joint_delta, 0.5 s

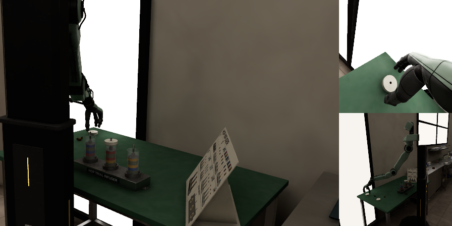R joints -23 29 51 -22 -48 38, 719 225 51, 0 0 -100, 100 -8 0, 89, tips 19 2 149, 31 110 150, 8 110 150, -13 48 79. Torso joints 821. Base. Camera -1217 -816 660, 94 27 -23, 29 -96 5

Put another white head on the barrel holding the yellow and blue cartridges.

R500523415473554540473t500515500i500486500m500484500r500500500
